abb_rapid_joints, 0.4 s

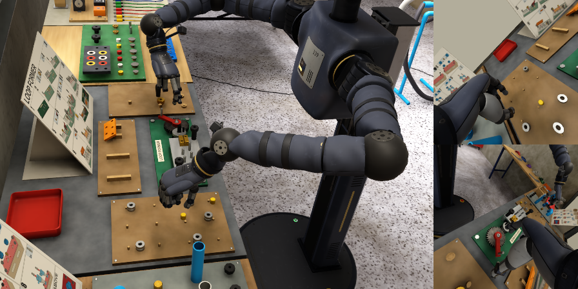R joints 86 48 -91 88 123 -74 -75, 505 -177 113, 0 0 -100, -33 94 0, 96, tips 15 -11 123, 22 102 126, 5 98 126, -10 40 66, -21 39 60. L joints 108 69 -120 107 71 -44 36, 555 333 111, 0 0 -100, -98 19 1, 19, tips 15 -23 124, 15 -71 126, 6 -44 74, -10 -41 66, -22 -39 60. Torso joints 708. Base. Camera 685 1108 890, -21 -77 -60, -97 21 8
T_ROB_R: MoveAbsJ [85.8,47.9,-90.9,88.3,123.1,-74.1,-75.3], vmax, fine, tool0;
T_ROB_R: g_MoveTo 96.0;
T_ROB_R: Set_thumb [14.7,-11.5,123.2];
T_ROB_R: Set_index [22.4,101.9,125.5];
T_ROB_R: Set_middle [5.4,98.1,125.6];
T_ROB_R: Set_ring [-9.8,39.9,66.1];
T_ROB_R: Set_little [-21.1,38.7,59.8];
T_ROB_L: MoveAbsJ [108.3,69.1,-119.8,107.0,71.1,-44.1,36.2], vmax, fine, tool0;
T_ROB_L: g_MoveTo 19.3;
T_ROB_L: Set_thumb [15.2,-22.8,124.0];
T_ROB_L: Set_index [15.2,-70.6,125.6];
T_ROB_L: Set_middle [6.3,-43.5,74.3];
T_ROB_L: Set_ring [-9.7,-40.5,66.2];
T_ROB_L: Set_little [-21.5,-39.3,59.7];
Set_torso [707.8];
Set_base [0.0,0.0,0.0];

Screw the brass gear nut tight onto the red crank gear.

T_ROB_R: MoveAbsJ [85.2,47.3,-90.5,85.9,123.6,-77.1,-79.9], vmax, fine, tool0;
T_ROB_R: g_MoveTo 80.1;
T_ROB_R: Set_thumb [14.8,2.2,124.1];
T_ROB_R: Set_index [24.2,92.5,125.7];
T_ROB_R: Set_middle [6.1,93.2,125.3];
T_ROB_R: Set_ring [-9.9,39.9,65.9];
T_ROB_R: Set_little [-20.8,38.7,59.9];
T_ROB_L: MoveAbsJ [108.3,69.1,-119.8,106.9,71.2,-44.1,36.2], vmax, fine, tool0;
T_ROB_L: g_MoveTo 19.2;
T_ROB_L: Set_thumb [15.3,-22.6,124.0];
T_ROB_L: Set_index [15.3,-70.7,125.3];
T_ROB_L: Set_middle [6.2,-43.6,74.0];
T_ROB_L: Set_ring [-9.8,-40.1,66.0];
T_ROB_L: Set_little [-21.4,-39.4,59.7];
